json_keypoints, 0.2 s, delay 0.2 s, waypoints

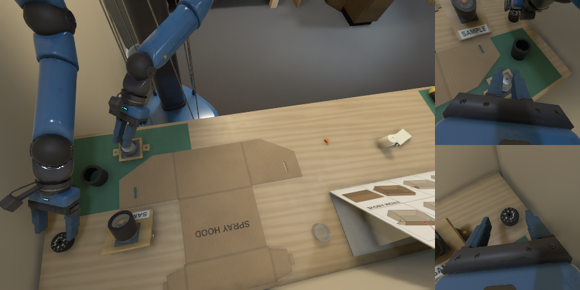R 622 -387 65, 68 -39 -62, -50 -87 0, 74. L 428 -184 82, 55 -55 -63, -70 -71 0, 22. Base. Camera 732 -11 649, -34 16 -93, 31 95 5
{"right": {"points": [540.0, -340.1, 139.1, 645.4, -346.4, 65.3, 598.7, -428.0, 65.4]}, "left": {"points": [362.1, -118.9, 157.9, 413.6, -199.4, 82.3, 443.3, -169.4, 82.5]}, "base": [0.0, 0.0, 0.000]}

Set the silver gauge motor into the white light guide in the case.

{"right": {"points": [540.1, -339.7, 139.4, 645.6, -346.1, 65.6, 598.8, -427.6, 65.6]}, "left": {"points": [362.1, -118.2, 137.3, 421.3, -190.8, 61.8, 435.4, -176.6, 61.8]}}
